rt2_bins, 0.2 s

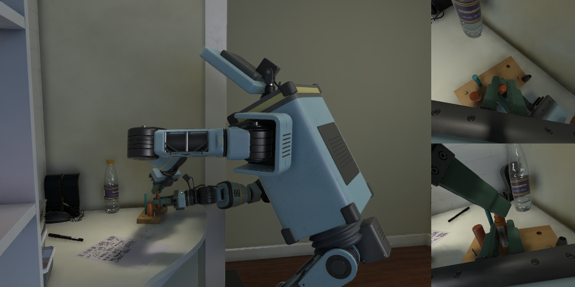R 582 71 68, 84 53 -9, 53 -85 0, 15. L 578 70 113, 60 -22 -77, -35 -94 -1, 16. Base. Camera -380 1300 506, 48 -87 -13, -87 -49 0

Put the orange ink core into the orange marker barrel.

0 128 128 128 128 128 128 254 128 128 128 128 128 128 205 128 128 128
